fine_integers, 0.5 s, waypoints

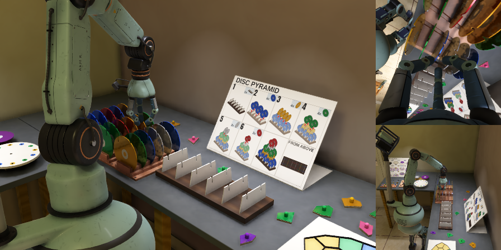R 215 -303 163, -1 1 -100, 25 -97 -1, 19, tips 0 -18 147, 15 9 146, -15 9 146. Base. Camera -989 232 687, 79 -47 -38, -51 -86 1
21547,-30307,16256,-31058,-3873,71,1942,0,-1780,14667,1529,892,14639,-1526,882,14638,0,0,0

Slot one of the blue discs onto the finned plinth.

21359,-30318,13339,-31144,-3751,350,1003,0,-1279,14667,1129,692,14639,-1126,682,14638,1,-2,0
